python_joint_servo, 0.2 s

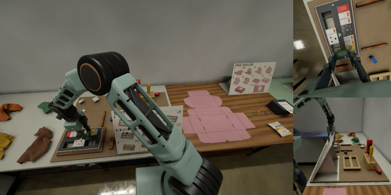R joints -43 50 21 87 -22 48 -20, 334 473 134, 0 0 -100, 100 4 0, 43. Torso joints 423. Base. Camera 0 129 780, 69 -5 -73, -8 -100 0
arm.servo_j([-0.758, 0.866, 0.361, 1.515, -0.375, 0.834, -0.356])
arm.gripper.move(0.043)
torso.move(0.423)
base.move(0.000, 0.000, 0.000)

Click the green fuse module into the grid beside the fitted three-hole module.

arm.servo_j([-0.817, 0.882, 0.346, 1.516, -0.371, 0.813, -0.276])
arm.gripper.move(0.034)
